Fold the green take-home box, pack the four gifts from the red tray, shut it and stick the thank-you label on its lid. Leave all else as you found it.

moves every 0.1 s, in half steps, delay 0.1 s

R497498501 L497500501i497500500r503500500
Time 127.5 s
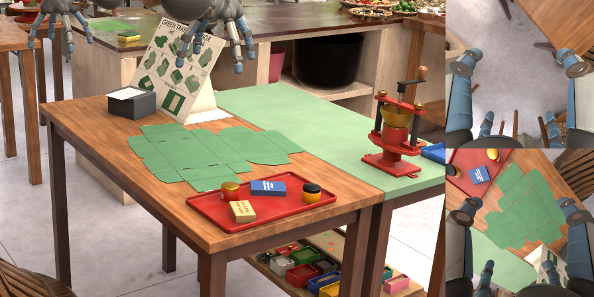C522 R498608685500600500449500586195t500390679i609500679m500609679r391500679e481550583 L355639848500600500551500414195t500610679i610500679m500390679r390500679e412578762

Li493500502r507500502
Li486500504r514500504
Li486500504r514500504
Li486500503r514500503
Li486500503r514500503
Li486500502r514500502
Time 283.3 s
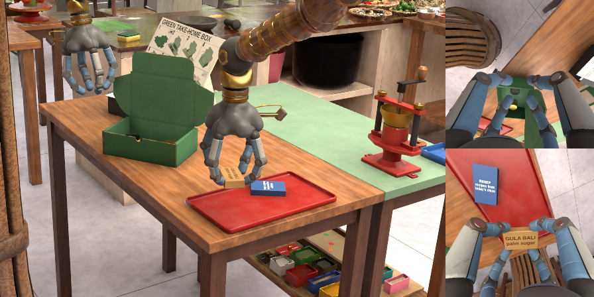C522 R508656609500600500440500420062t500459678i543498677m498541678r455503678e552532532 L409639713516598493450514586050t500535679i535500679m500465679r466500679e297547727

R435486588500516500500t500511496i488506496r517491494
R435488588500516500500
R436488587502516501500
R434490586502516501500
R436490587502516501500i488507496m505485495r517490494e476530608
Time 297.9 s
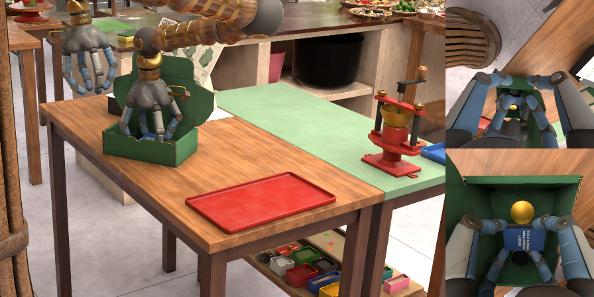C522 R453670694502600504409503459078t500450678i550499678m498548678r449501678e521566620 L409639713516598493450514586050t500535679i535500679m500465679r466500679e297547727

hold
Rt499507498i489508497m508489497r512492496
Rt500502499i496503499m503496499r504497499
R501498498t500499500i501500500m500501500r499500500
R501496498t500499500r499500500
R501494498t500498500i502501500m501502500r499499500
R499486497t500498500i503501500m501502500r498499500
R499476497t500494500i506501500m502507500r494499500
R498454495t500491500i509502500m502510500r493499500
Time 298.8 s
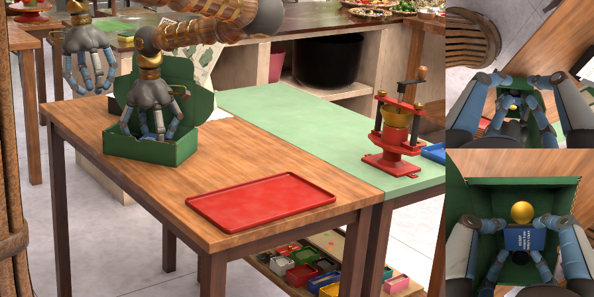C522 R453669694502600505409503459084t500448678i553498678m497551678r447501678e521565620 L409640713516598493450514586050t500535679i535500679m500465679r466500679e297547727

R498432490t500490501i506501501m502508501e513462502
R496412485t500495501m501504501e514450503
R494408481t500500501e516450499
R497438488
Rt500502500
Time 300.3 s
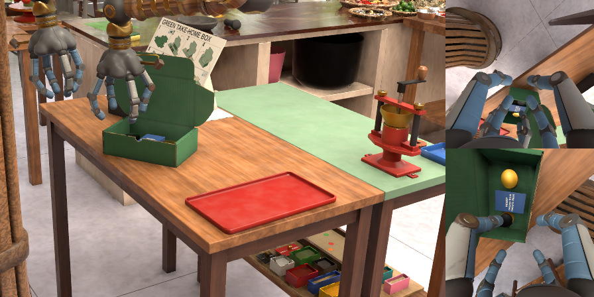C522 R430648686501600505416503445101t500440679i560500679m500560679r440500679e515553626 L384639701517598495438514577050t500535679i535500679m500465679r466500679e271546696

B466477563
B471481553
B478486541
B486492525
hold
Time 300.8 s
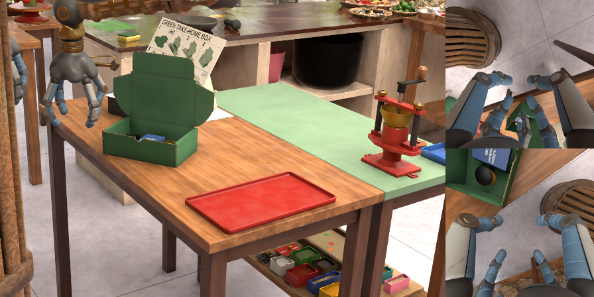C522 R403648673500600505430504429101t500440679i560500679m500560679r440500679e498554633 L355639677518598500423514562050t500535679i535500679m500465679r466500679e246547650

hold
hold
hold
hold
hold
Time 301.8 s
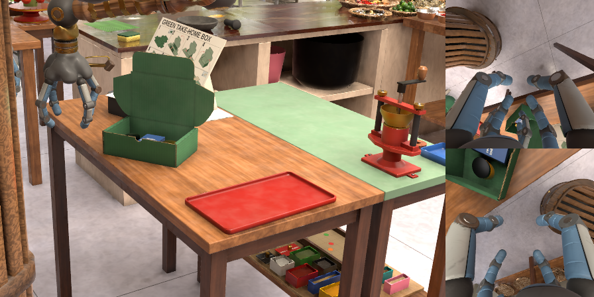C522 R401648672500600505431504428101t500440679i560500679m500560679r440500679e497554633 L353639676518598500422514560050t500535679i535500679m500465679r466500679e244547646

R590474493511490501500t500513500i488500500m500488500r513500500 L561504548519538502500
R604472493511488501500t500513500i488500500m500488500r513500500e585466448 L569504554521544502500
R609472491510488498500t500513500i488500500m500488500r513500500e586460442 L572504557521548502500
R606474492510488498500t500506500i489500500m500489500r506500500e582466436 L570504558521548502500
R605478493512486499500t500505500i495500500m500495500r506500500e579468429 L567504559524546501500
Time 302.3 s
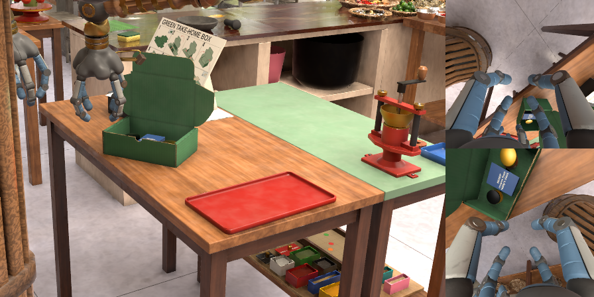C522 R425642671500599514438511422069t500457679i546500679m500546679r456500679e517546621 L369641689518598508448502586056t500538679i538500679m500463679r463500679e258546661

R608482497512486497500r502500500 L568504557524546501500
R610490498510486498500t500505498i496500498m500496498r507500498 L570506558524546501500
R610496502510488498500t500501500i498500500m500497500r502500500 L570506558522548500500
R611500505512488499500r501500500 L570506558522548500500e561488539
R612502508512488499500 L569504560524546501500e560488536
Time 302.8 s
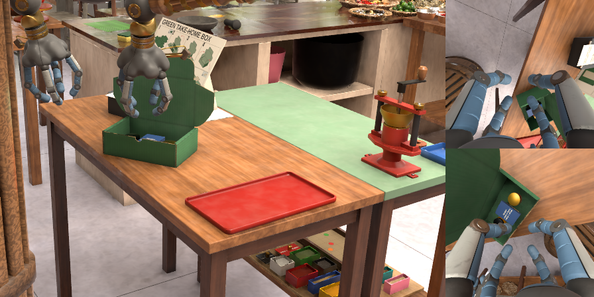C522 R451638671499597523448519416056t500463678i539500678m500539678r463500679e538539599 L386643704522596518486485598056t500538679i538500679m500463679r463500679e274545673

R612508508512488499500 L569504560524546501500
R609510509512488499500e536490426 L565504558522544500500
R607510514512486497500e530488434 L553504550520538501500
R603510521512486497500e524496442 L540502537515530501500
R593514538512488499500e512508466 L522500519509516500500
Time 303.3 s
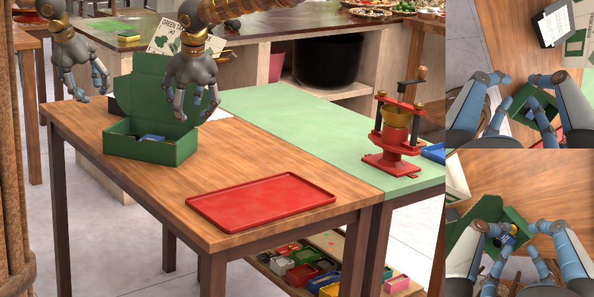C522 R484640674496594534460530413055t500462679i538500679m500538679r463500679e550535577 L407645722531591526530465588056t500538679i538500679m500463679r463500679e290542681

R582516551512488499500e506508487 L505496507
R564516551512490499500e500512500 L496500500501500498500
R546512542509494500500
R524502525505496498500 L498494499
hold
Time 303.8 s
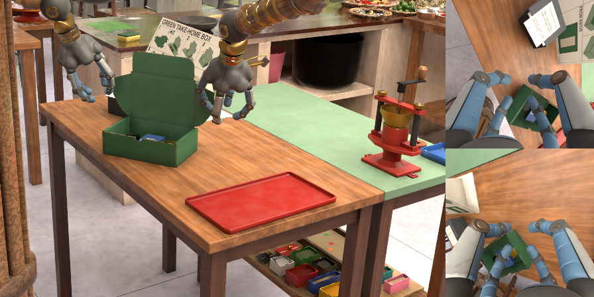C522 R505644686493591542470538413055t500462679i538500679m500538679r463500679e552536571 L410645725533590527537461585056t500538679i538500679m500463679r463500679e292542682

hold
hold
hold
R498498499
R496498500 L496498498
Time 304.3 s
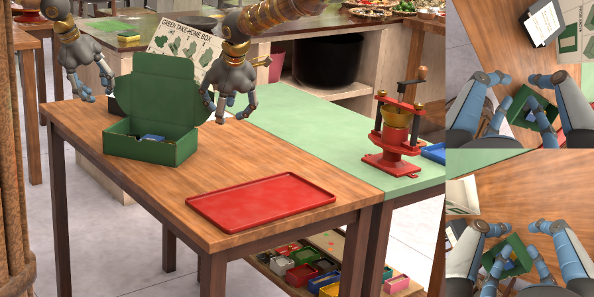C522 R506645687493590543471539413055t500462679i538500679m500538679r463500679e551537571 L410645724533590527537461585056t500538679i538500679m500463679r463500679e292542682

hold
L496498498
hold
hold
R498498499
R482510505 L514512494
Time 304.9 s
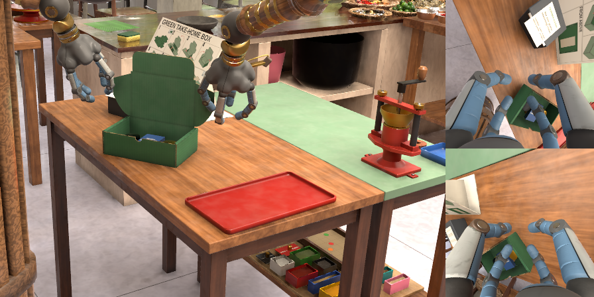C522 R505645687493590543471539413055t500462679i538500679m500538679r463500679e551537572 L409645724534590527537461585056t500538679i538500679m500463679r463500679e292542682

R454532517500502500500 L543532485
R439538524 L560538478
R441526525 L557528479
R455510514501510503500 L541510480499490497500
R469498500502528510500 L523500480495472491500
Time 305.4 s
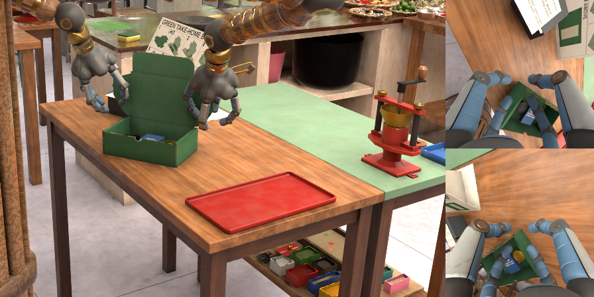C522 R495652692493590542470538413055t500462679i538500679m500538679r463500679e548544580 L420652721533590526537462585056t500538679i538500679m500463679r463500679e301548685

R477494493502540514500 L511494481493458488500
R479494492501544516500 L507494481491454487500
R478500491505550513500 L510500480494452486500
R474506490511558510500 L514506476501444485500
R469506490515564510500t500500499 L517506470506436483500
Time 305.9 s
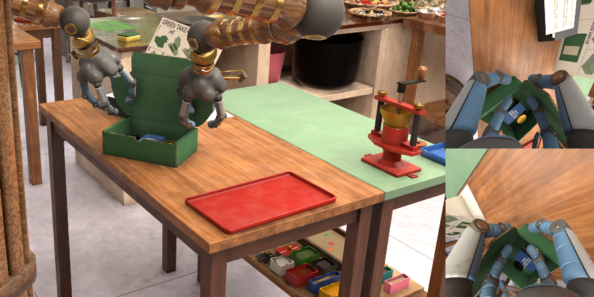C522 R488652692500589546432534435056t500462679i538500679m500538679r463500679e546556578 L425652716531589534494466594056t500538679i538500679m500463679r463500679e302560683

R465502490523570518500 L520502468506428474500
R460498491526572524500 L525500468505426467500
R458494491517556524500t500502499r498497500 L524496465497442470500t500498499r497503501
R460492487504534524500t500503499 L522492464488466479500t500497499e519548480
R465490490497512525500t500504499r497497501 L518490469482488482500
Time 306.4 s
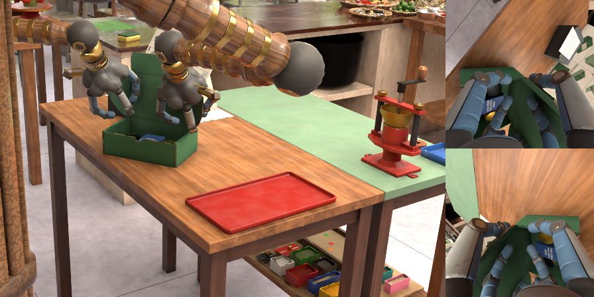C522 R479651690514582555404524488059t500459679i538500679m500537679r464501678e538584573 L430651708526582550436475573058t500541680i538500679m500463679r464500679e307585674

R469490491498498526500t500505499r498499501 L517490475481502480500t500495498
R472490493504494524500t500506499r500501500 L514490480485506480500
R479490497506496519500 L511490486493504483500t500494498r500499500
R503500499502500496500t500505498 L497500501504500502500
R523508502496502471500 L483508516516498521500
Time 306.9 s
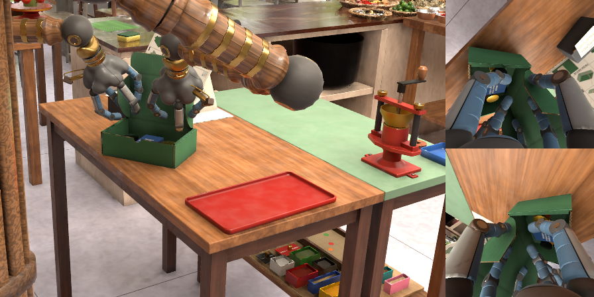C522 R472649689499583556401506489056t500462679i538500679m500537679r462500679e537589567 L434650703538583541433494574056t500538679i538500679m500463679r462500679e303591670

R532510502496482462500 L476510522521518530500t500496499
R530508497496458462500 L473508518520542532500
R531508491493446463500 L471506515520554532500t500499500
R529506490492444465500 L470506512519558529500
R529506492494444466500t500498501 L470506512516558530500t500502501
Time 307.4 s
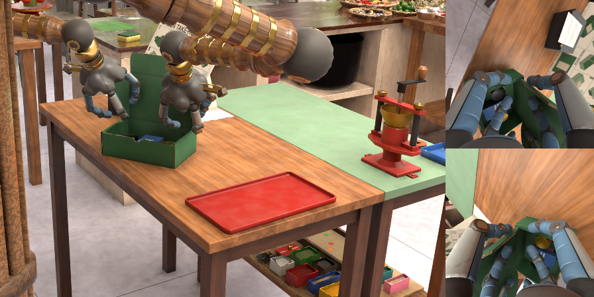C522 R480652688510583555412533465053t500465678i538500679m500537679r462500679e542577573 L429652708529583547458467584052t500534678i538500679m500463679r462500679e305578677

R528506489494448471500 L468506511516552528500t500503501
R527500473495468482500t500497501 L463500498509532518500
R525490454497488492500 L451492481
R525484439 L442484469
R524482436 L440482468
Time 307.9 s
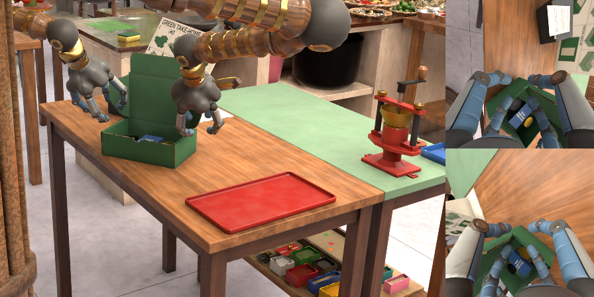C522 R488653682508584554440547436055t500462679i538500679m500537679r462500679e548560571 L419653709530584546498453588055t500537679i538500679m500463679r462500679e298563680

R515488460 L461488479
R504496487
R499502502499500502500 L499502502
hold
R498498499
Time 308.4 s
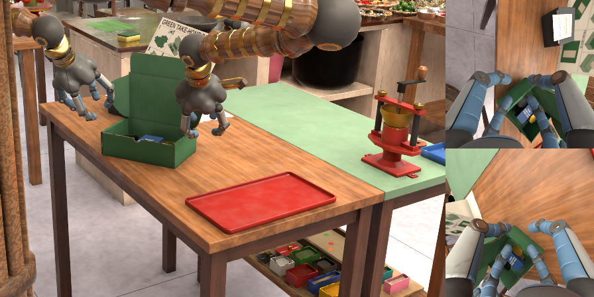C522 R491651674507584554439547436056t500462679i538500679m500537679r462500679e551557562 L411651705530584546498453588055t500537679i538500679m500463679r462500679e290561678

hold
hold
R500496496 L499496497
L499498497
R499498497 L499498497
